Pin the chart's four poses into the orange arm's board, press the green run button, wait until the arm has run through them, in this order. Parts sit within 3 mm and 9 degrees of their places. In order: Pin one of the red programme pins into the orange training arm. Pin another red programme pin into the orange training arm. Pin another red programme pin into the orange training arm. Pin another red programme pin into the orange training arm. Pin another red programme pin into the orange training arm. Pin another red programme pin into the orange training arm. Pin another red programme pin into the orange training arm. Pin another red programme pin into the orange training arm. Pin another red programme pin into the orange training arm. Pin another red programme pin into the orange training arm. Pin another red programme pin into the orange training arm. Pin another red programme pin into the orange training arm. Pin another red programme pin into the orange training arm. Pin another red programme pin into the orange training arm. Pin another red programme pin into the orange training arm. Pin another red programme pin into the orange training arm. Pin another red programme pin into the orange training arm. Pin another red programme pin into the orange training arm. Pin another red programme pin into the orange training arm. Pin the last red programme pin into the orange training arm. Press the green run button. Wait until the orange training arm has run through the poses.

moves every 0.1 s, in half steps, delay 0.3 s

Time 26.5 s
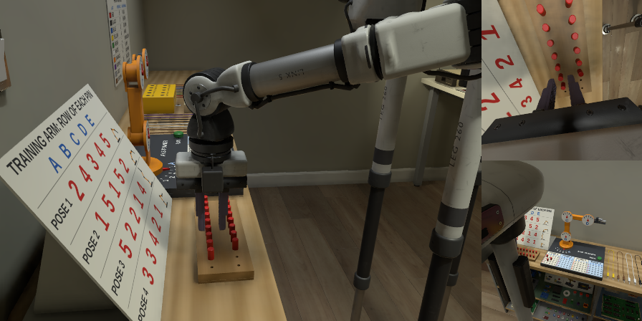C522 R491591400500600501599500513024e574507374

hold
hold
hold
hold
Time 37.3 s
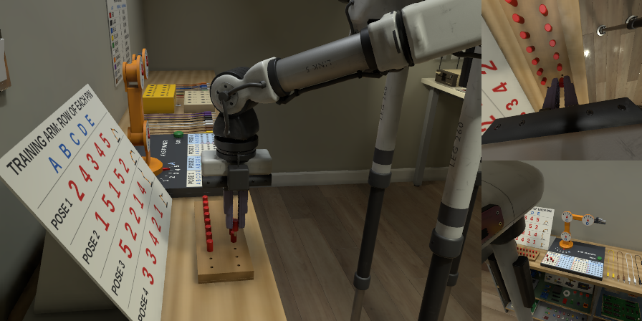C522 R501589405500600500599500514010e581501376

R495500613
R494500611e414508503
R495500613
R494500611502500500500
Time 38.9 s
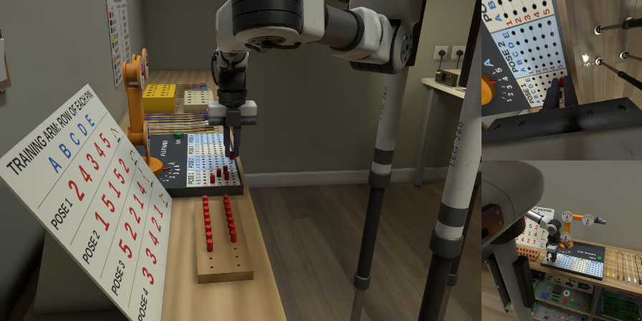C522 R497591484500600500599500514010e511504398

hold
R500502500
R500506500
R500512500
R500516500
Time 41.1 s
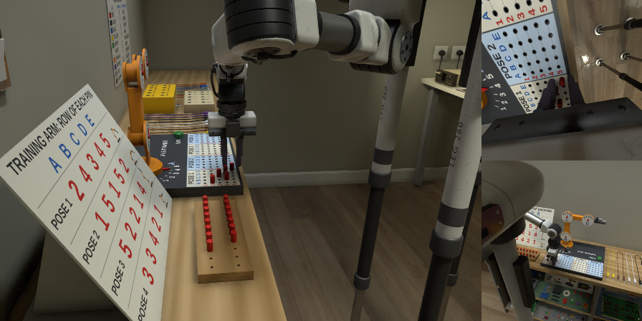C522 R497595484500600500599500514023e509507399

R492498396500500502500
R492500392
R490500392
R490502390
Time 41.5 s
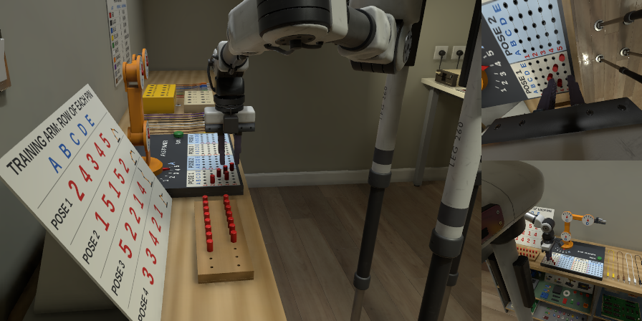C522 R496591471501600500599499514023e522502390

R490502390
R490500390e587500477
R490500392498500500500
R492500392
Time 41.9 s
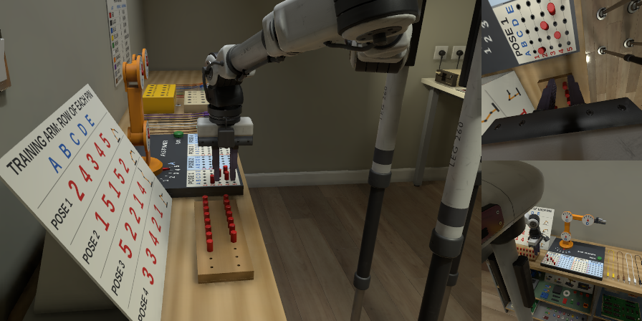C522 R494591448500600501599500513023e544499380

R492500390
R492502390
R492504402
R493506418
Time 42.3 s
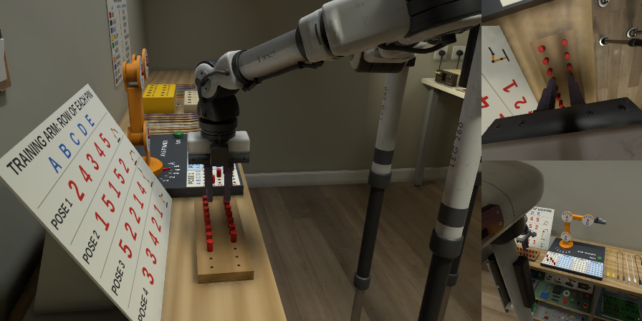C522 R492591425500600500599500513023e561499376

R495512444
R498520472498500500500
R500518492
hold
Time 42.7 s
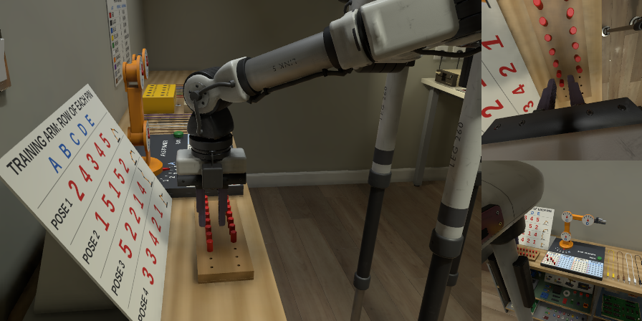C522 R490592404500600501599500513023e570500375

hold
hold
R500514502
R498526502
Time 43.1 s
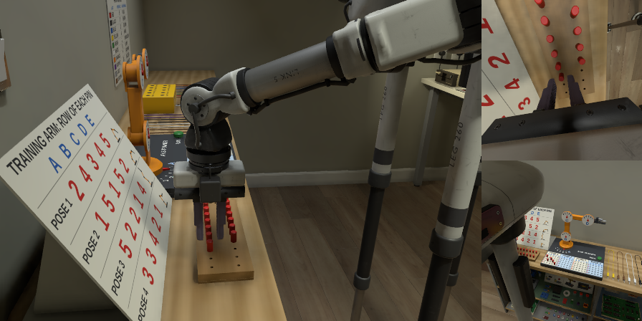C522 R490595401500600500599500513023e570502375

R498526502
R498516500
R500508500
hold
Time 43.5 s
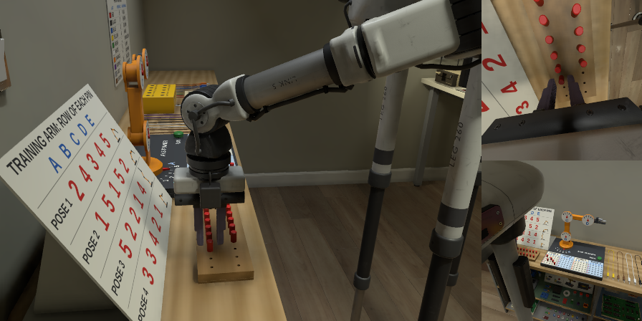C522 R490598401500600500599500514023e570504375

hold
R500500500500500500477
hold
hold
hold
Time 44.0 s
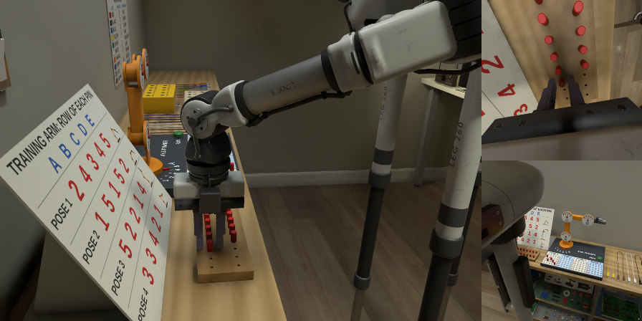C522 R490600401500600500599500513023e569505374

hold
hold
R500474500
R500450502
R499438516
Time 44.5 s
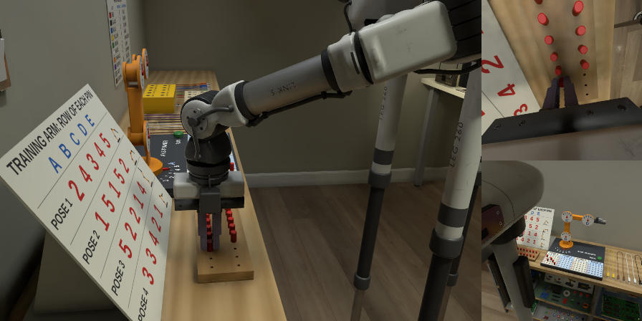C522 R490600401500600500599500513010e569505374

R496444536
R490464567
R487488591
R488500603
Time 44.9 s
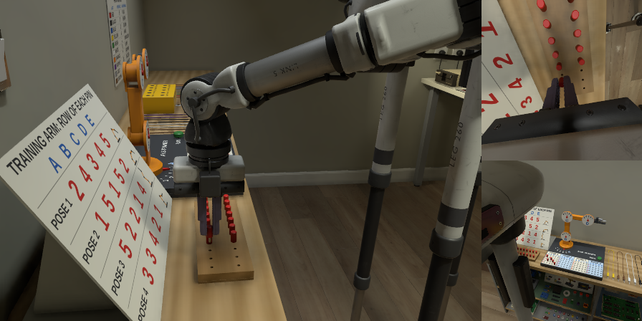C522 R490591402500600500599500513010e570500376

R488500603
R488498603502500500500
R488500603
R488500603
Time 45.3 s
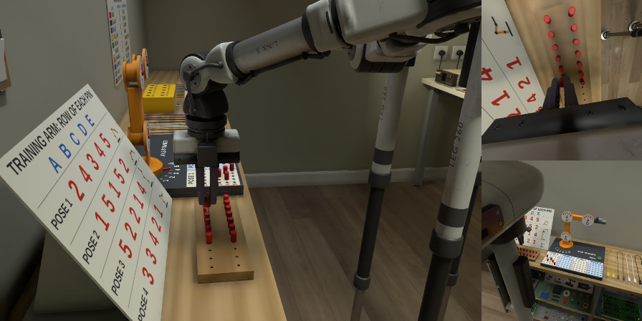C522 R487587420500600499599500513010e561496377

R488500603
R488500603
R488500603
R488500603
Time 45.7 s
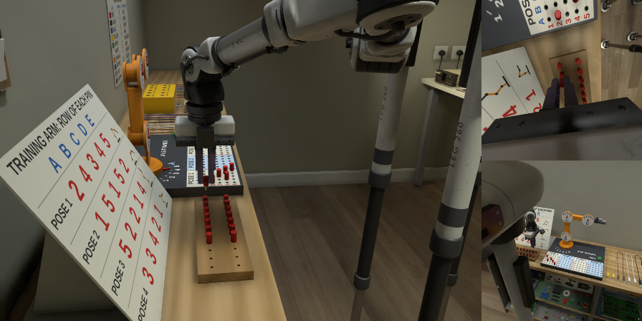C522 R485587442500600500599500513010e544496381

R488500601
R488500601
R488502599
R489508581
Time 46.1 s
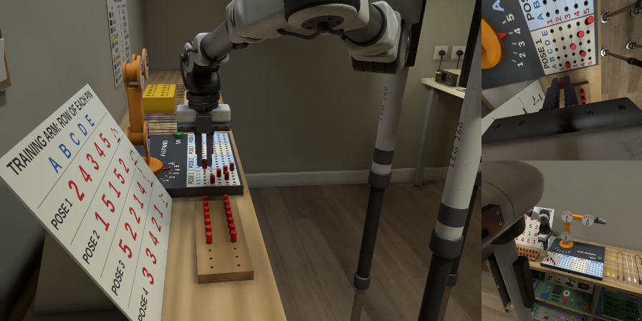C522 R482587464500600499599500513010e525497390

R493516558
R498528532
R501536514
R498526502
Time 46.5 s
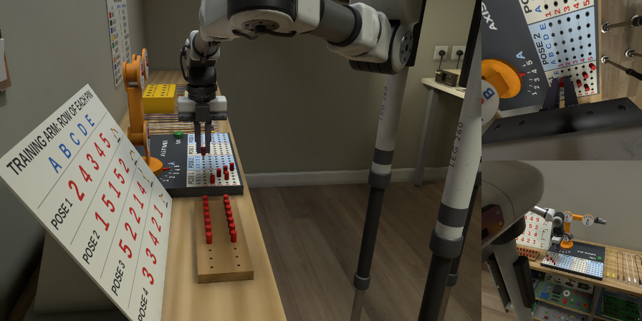C522 R480587484500600499599500513010e508499402

hold
R500500500
hold
hold
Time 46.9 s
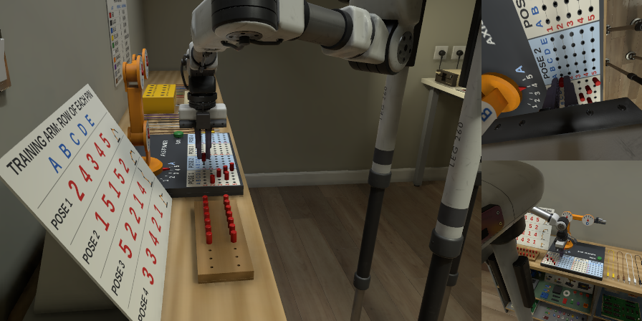C522 R479593488500600500599500514010e503503406

hold
R500500502
R500502502
R500504502
R500510500
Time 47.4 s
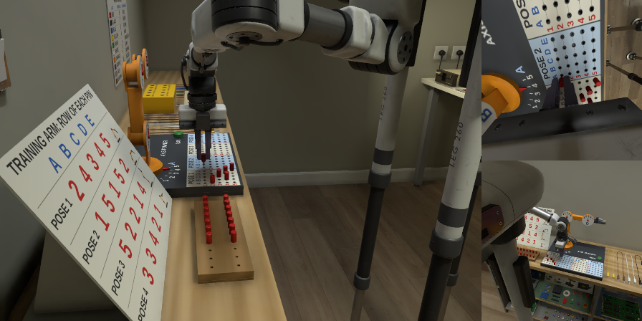C522 R479593488500600500599500513010e503503406

R502516500
R502520500
R500520500
R500512500
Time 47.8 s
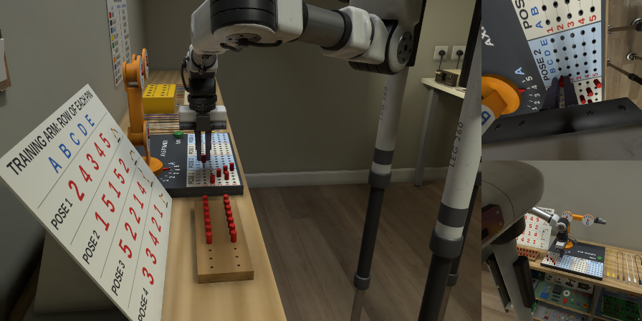C522 R479595488500600500599500513010e503504407

R500504500
hold
hold
R500504500500500500515
R500504500500500500513
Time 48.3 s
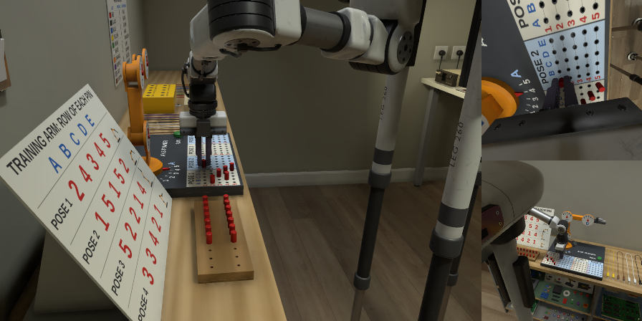C522 R479598488500600500599500513010e502506407

hold
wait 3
R500486500
R500466500
R503460488
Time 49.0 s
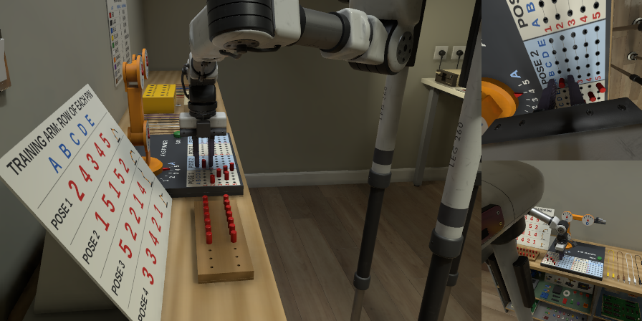C522 R479598488500600500599500513023e502506407

R508470465
R514484437
R521494415
R526498400
